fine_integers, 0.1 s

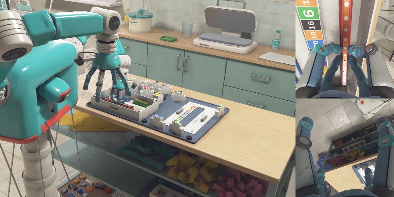R 391 -150 367, 0 0 -100, 0 100 0, 126, tips 0 -73 123, 72 0 123, 0 72 123, -72 0 123. L 229 418 53, -3 -17 -99, 46 -88 13, 16, tips 0 14 121, 14 0 122, 0 -15 122, -16 0 122. Base. Camera 739 -1026 756, -22 89 -40, 97 25 4
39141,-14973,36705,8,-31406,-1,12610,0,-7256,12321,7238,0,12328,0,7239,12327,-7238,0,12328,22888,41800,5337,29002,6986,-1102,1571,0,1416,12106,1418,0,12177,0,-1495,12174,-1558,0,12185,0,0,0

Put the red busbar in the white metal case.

39127,-14967,36703,8,-31410,-1,12610,0,-7253,12323,7235,0,12329,0,7235,12329,-7235,0,12329,22803,41808,5119,28998,6982,-1093,81,0,79,11291,-780,0,10741,0,654,10785,585,0,10894,-7,0,0
